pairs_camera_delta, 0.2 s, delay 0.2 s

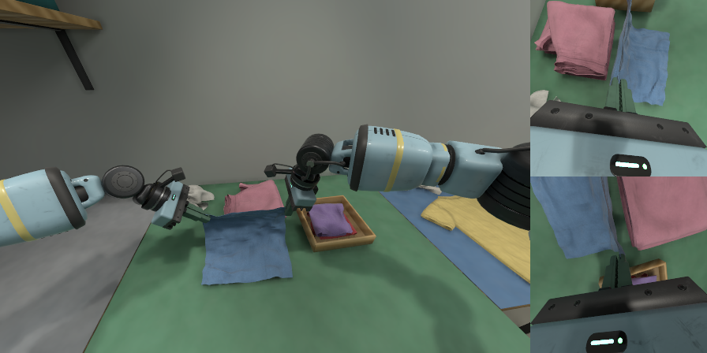R 69 101 523, -20 72 66, -10 -69 72, 2. L -170 116 501, 66 49 57, 10 69 -71, 2. Base. Head -6 34. Camera 501, 0 -83 -56

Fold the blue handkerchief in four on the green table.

R: position x=+2 y=+19 z=-14 rotation rx=+7.7 ry=-0.7 rz=+1.0 grip=-1 | L: position x=+2 y=+18 z=-12 rotation rx=+7.4 ry=-1.6 rz=+1.8 grip=-2 | base forward=+0 left=+0 turn_left=+0.0
